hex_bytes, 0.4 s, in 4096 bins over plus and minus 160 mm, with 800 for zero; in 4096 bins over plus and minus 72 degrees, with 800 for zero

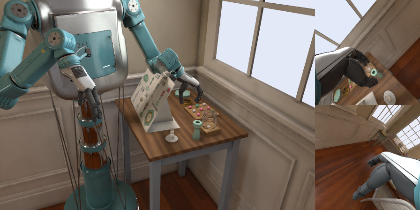R -213 388 723, 0 100 0, 64 0 -77, 96, tips 15 -12 123, 21 106 124, 4 106 125. L 149 520 1056, 0 100 0, -97 0 -24, 56, tips 15 -11 124, 21 -83 126, 4 -82 125. Base. Camera 1559, 0 46 89, 100 -1 0

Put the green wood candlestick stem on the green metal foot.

80080080080080080000080080080080080080080080080077572296680280162B682800800800800800800800800800800800800
